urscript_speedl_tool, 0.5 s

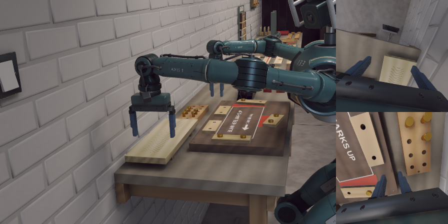R 192 433 1825, 0 100 1, -95 0 31, 32. L -70 396 1211, 1 100 1, -95 0 30, 110. Base. Camera 523, -2 27 96, 100 6 0

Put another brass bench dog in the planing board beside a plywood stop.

speedl(in_tool([0.129, 0.196, 0.037, 0.01, 0.02, 0.00]), a=5) # right
rq_move(182) # right
speedl(in_tool([0.000, 0.000, 0.000, 0.00, 0.00, 0.00]), a=5) # left
rq_move(0) # left
set_base([0.000, 0.000, 0.000])
